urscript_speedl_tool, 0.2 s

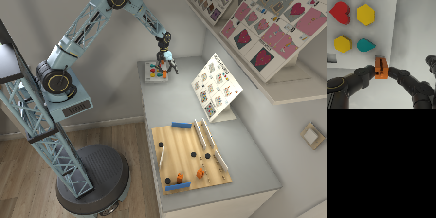R 19 871 1275, 5 100 0, 99 -5 9, 20, tips 0 -23 175, 30 95 176, 0 20 178, -30 95 176. Camera 966, 1 71 70, 100 -1 0

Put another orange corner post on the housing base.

speedl(in_tool([0.005, -0.001, 0.018, 0.00, 0.00, 0.00]), a=5)
rq_move(246)
set_thumb([0.000, 0.000, 0.000])
set_index([0.000, 0.000, 0.000])
set_middle([0.000, 0.000, 0.000])
set_ring([0.000, 0.000, 0.000])
